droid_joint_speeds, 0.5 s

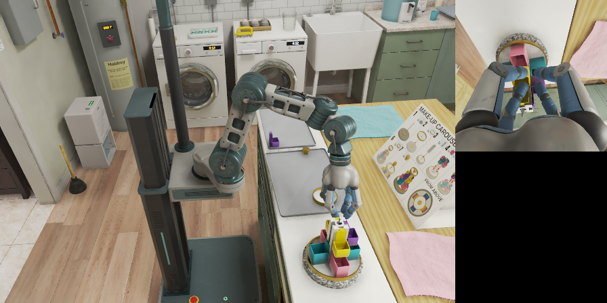R joints 63 -46 10 103 30 55 5, 468 -370 163, 4 -31 -95, 64 -72 26, 24, tips 0 -22 157, 21 0 157, 0 21 157, -21 0 158. Torso joints 583. Base. Camera 147 -1126 961, -1 81 -59, 100 -3 -5

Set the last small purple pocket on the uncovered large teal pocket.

[-0.31, -0.20, -0.19, 0.11, 0.19, 0.29, -0.45, 0.94, 0.000, 0.012, -0.005, -0.016, 0.000, -0.008, 0.000, -0.016, -0.007, 0.017, 0.000, -0.008, 0.000, 0.000, 0.000, 0.000]
